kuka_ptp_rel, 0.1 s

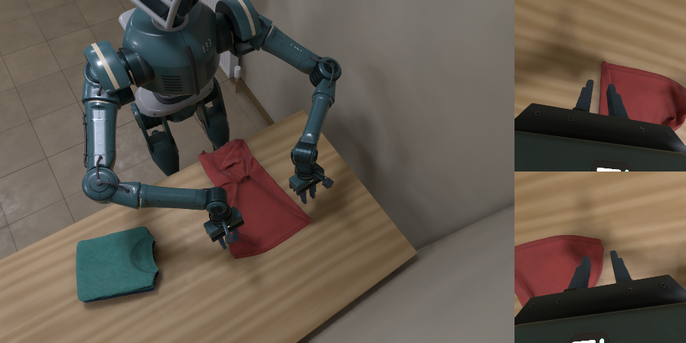R joints 76 30 -91 87 -121 71 63, 568 -121 896, 37 0 -93, 1 -100 0, 36. L joints 74 36 -84 88 -122 74 56, 579 182 912, 37 3 -93, 2 -100 -3, 26. Torso joints 430. Base. Camera 807 -278 2010, -33 30 -90, 54 84 8

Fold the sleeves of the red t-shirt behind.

R: PTP_REL {A1 -0.21, A2 -0.08, A3 -0.06, A4 -0.44, A5 -0.10, A6 -0.34, A7 -0.22}
L: PTP_REL {A1 0.52, A2 -2.40, A3 -1.14, A4 -1.84, A5 -1.00, A6 2.08, A7 0.06}
